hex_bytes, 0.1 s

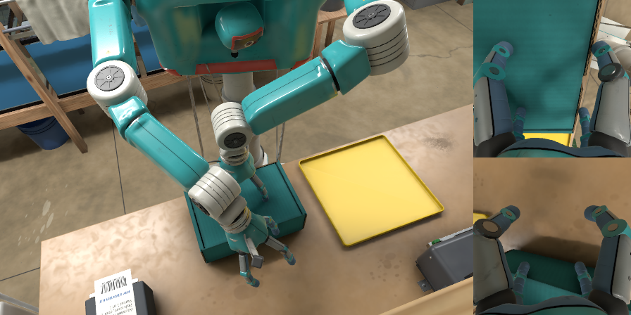R 16 672 238, 40 89 -21, -83 45 34, 104, tips 0 -59 123, 58 0 123, 0 59 123, -59 0 123. L -40 663 402, 0 100 -1, -89 0 45, 124, tips 0 68 124, 68 0 124, 0 -69 124, -69 0 123. Base. Camera 753, -5 80 59, 100 7 0

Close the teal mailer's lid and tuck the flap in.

8008008008008008002C880080080080080080080080080080080080080080080080080080022D800800800800800800800800800800800800800800800
